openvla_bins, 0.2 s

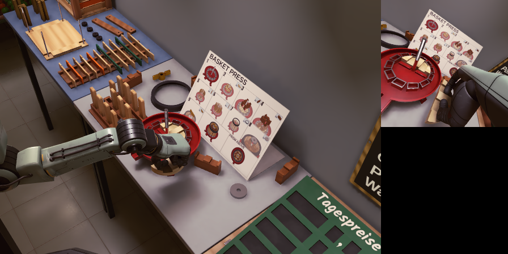R -59 112 1274, -2 65 76, 87 -37 34, 7, tips 22 37 129, 24 72 131, 8 54 76, -13 52 68. Base. Camera 1103, 0 -70 -72

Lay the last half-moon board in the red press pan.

124 120 136 127 151 154 0 128 128 128 128 128 128 128 128 128 128 128 128 128 128 128
